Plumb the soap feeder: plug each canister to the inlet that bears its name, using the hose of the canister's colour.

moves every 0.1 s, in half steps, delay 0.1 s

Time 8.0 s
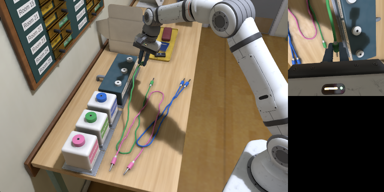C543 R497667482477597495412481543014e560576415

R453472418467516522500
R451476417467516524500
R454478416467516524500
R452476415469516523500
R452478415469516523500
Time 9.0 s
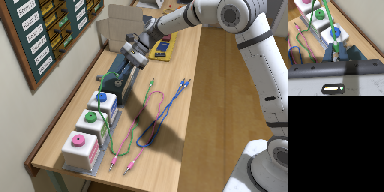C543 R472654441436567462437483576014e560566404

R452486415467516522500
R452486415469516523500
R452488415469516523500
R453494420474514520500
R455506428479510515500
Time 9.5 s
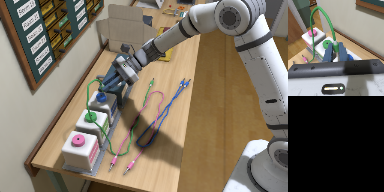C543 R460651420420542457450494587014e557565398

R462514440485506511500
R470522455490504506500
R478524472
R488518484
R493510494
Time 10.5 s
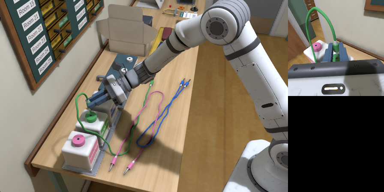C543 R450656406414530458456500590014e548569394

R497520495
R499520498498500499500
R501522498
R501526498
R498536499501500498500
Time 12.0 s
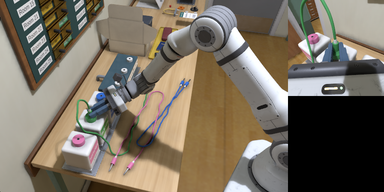C543 R449668405414529457455500590014e542577398

R498490499497500497500
R498488499
hold
hold
R502498499500500500500
hold
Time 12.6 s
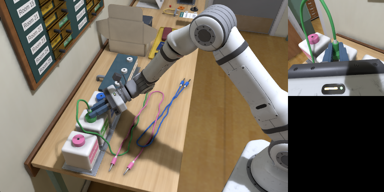C543 R449668405415530457455501590014e543576397

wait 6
R500498500500500500512
hold
hold
hold
R504498501
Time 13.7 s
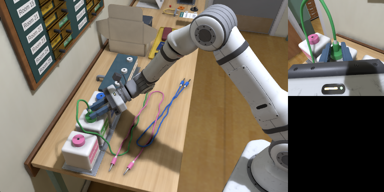C543 R449667405415530457456501590026e543575397

R511490505498502501500
R522480512499504502500
R536472520508504502500
R549466527517500505500
R555460529533492509500
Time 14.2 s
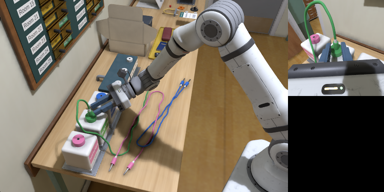C543 R454663408413530460458498591026e546572397

R551456528546484512500
R539452518558478515500
R529450514564474517500
R521448507565470519500
R518448503565468519500
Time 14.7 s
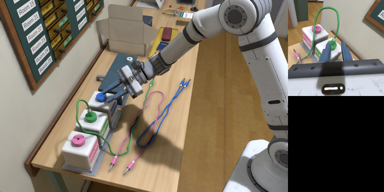C543 R465652413416538461447455572026e558562394

R516450494563466519500
R516456486563464519500
R515464473562460516500
R513472464560458516500
R510482453558456515500
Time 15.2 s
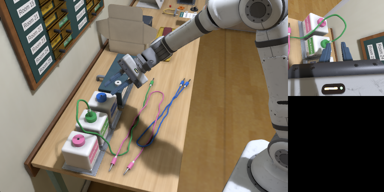C543 R469641409422548459442421518026e566554387

R509494449556452515500
R508506446554450514500
R507516448553448512500
R509524451551448511500
R508532454550446513500
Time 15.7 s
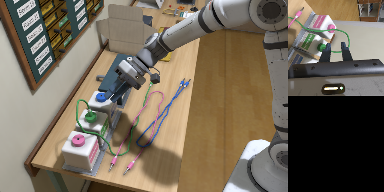C543 R471642397435561455457421456026e568551380

R506542460548444513500
R507548467547442510500
R505552472545440510500
R505554474543440511500
R504556478540438512500
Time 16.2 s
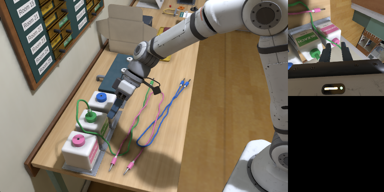C543 R472653388451574454497446416026e564552377

R504556478538438512500
R505556481538436512500
R505556481536436511500
R504556485534434511500
R504558486532432510500
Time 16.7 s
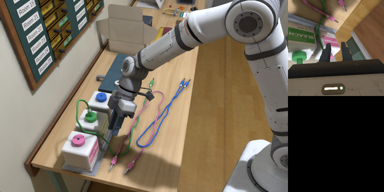C543 R473667383468585458549477416026e555556377

R503558490530432510500
R502558492529434509500
R501556496523438508500
R501556496519446505500
R502550499512462503500
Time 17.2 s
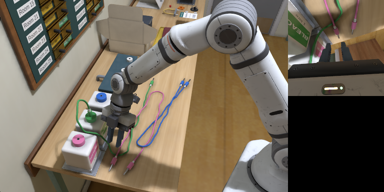C543 R473682381483592465588498453026e546563376

R502542499508476500500
R502528501
R500518500501496498500
R500508500
hold
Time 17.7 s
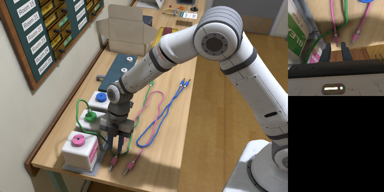C543 R474690381489594468595500468026e540568377

hold
hold
R499508498
R498518493500498500500
R497534487500496500500
R496544484500496500500
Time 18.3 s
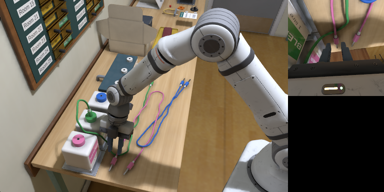C543 R473692380489594467595500468026e539569377

R496548484500496500500
R495542486
R498528491
R500516494
hold
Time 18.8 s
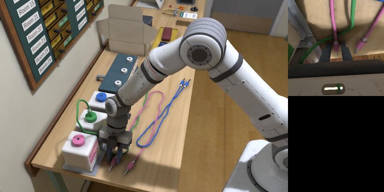C543 R472702377490594467595500470026e533575377

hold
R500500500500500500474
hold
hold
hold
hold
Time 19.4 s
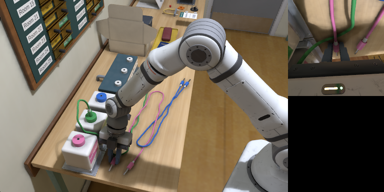C543 R472702377490594467596500470015e533575377

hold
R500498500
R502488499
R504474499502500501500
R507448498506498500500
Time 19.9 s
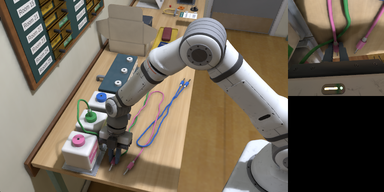C543 R472701377490594467595500470014e533575377

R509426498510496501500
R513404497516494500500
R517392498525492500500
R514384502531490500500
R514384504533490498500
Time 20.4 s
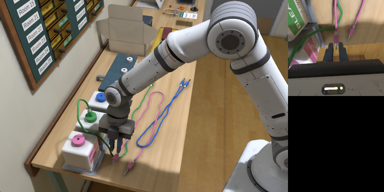C543 R475680376491598480597504475009e544562370

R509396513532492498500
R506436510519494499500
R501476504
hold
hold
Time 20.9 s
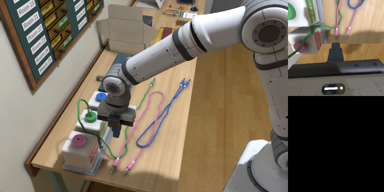C543 R477663378492600497598507481000e557553363

hold
R500508500496502501510
R498522501492504500518
R497544503485508500500
R495564503479510501519
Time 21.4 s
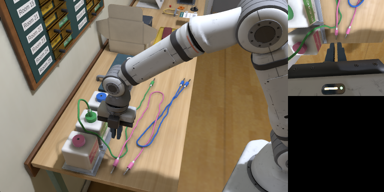C543 R477666378492599493598506479011e555554364

R497582503471514501500
R497588503468516502500
R497580503473514501500
R498562501479510501500
R498540499487506501500
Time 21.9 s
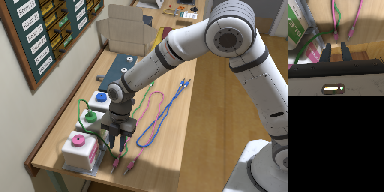C543 R476685379489595472594501467026e545563373

R500524500494504500500
hold
hold
hold
R501508496502498501500
R500520494504496499500
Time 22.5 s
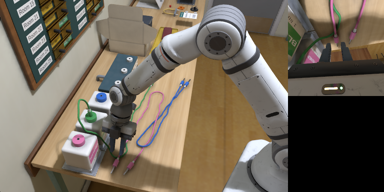C543 R476690379488594468594500465026e541566375

R497536487507496498500
R493546486509496496500
R496548484507496498500
R497540489504496499500
R500528492
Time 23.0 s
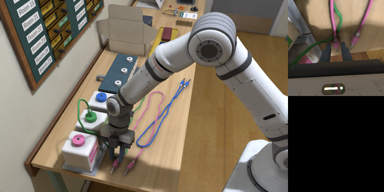C543 R475698376491596473595500468026e536571374

R499516496502500501500
R499508498
hold
R500500500
R500498500500500500474
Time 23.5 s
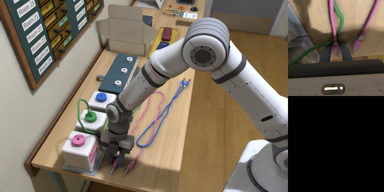C543 R474703375491596474595500469026e533573373

hold
R500500500
hold
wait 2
R500498500
R502488499
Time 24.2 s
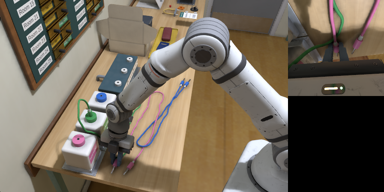C543 R474702375491596474595500469014e533573373

R502474499
R505448497504498499500
R507424498510496501500
R511400499518494501500
R512388501525494500500
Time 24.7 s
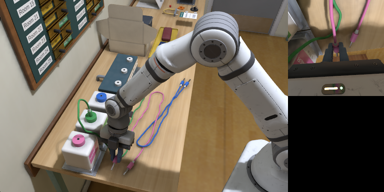C543 R475693374492597477595501470014e539567371

R510382503530492497500
R509384506532490498500
R506384516532490498500
R506386526532490498500
R501388537532490498500
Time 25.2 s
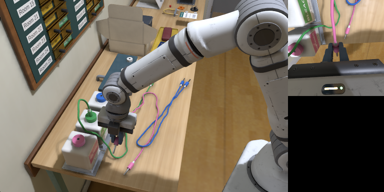C543 R478665376493600500597507478014e556553361

R498394547533490498500
R499402560533490498500
R500414572533490500500
R498436588533488500500
R497454600533488498500
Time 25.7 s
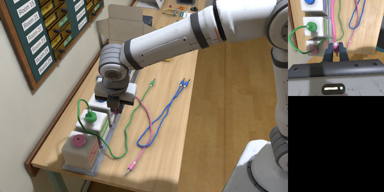C543 R478639389493596527599510488014e566548359

R496476611533490498500
R496488617533490498500
R498500619533490500500
R498506619535490501500
R498516619535490501500
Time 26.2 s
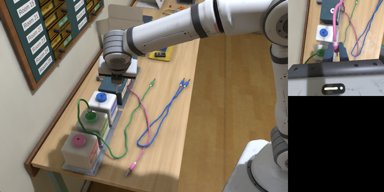C543 R478633416491585551599510500014e566548363

R498524617533490498500
R497534615533490498500
R498542611533490500500
R499550609533488500500
R499552609533488500500
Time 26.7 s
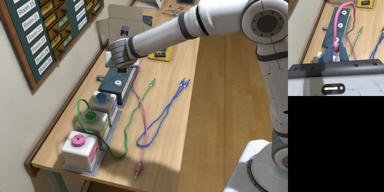C543 R477639445486567573599508511014e559553371

R497554609533490500500
R497556607531490500500
R498556603529490499500
R500558597525492500500
R497556582516496500500
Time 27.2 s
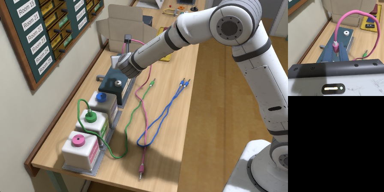C543 R477651471480546586598502522014e549564385

R497556565510496501500
R499548545
R501540529
R498526516
R499516510
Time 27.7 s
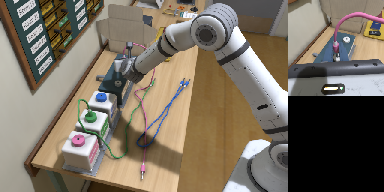C543 R476663486477538589597500525014e543575396

R501508504
hold
hold
hold
hold
R499498502501500502500
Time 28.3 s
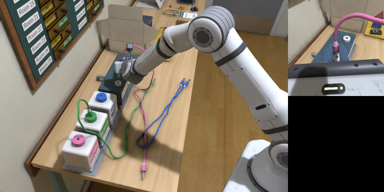C543 R476665488477539589597501525014e542576397

R499500504503500503500
R501508504503500503500
R502516501
R502522499
R501526498
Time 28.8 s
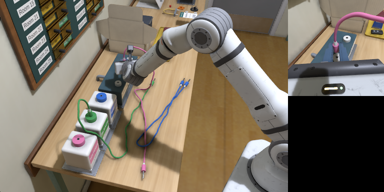C543 R476667488476537590597502525014e541578398

R500532500498500499500
R502540501494500498500
R502542501492500498500
R502552501491500496500
R502558501489502495500
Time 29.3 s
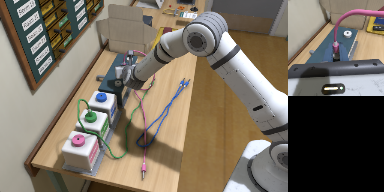C543 R476673488476537590597503525014e539581400

R502564501
R502554501488500497500
R502540501
R502524501492500498500
R502508501496500499500
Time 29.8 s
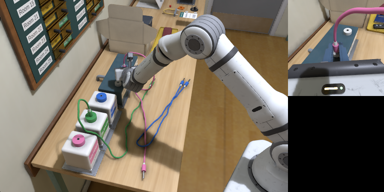C543 R476676488477537590597502524014e537584401

R502496501500500500500
R502488501
R502486501
R502486501502500501500
hold
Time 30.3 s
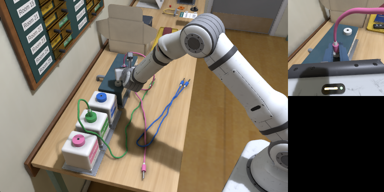C543 R476676488477538590597502525014e538583400

hold
R502498499500500500500
hold
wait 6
R500498500500500500512
hold
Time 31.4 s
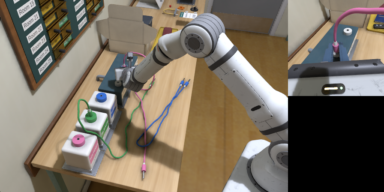C543 R476676488476538590597502525014e538583400

hold
hold
R502502499
R504496493
R506484483502498501500
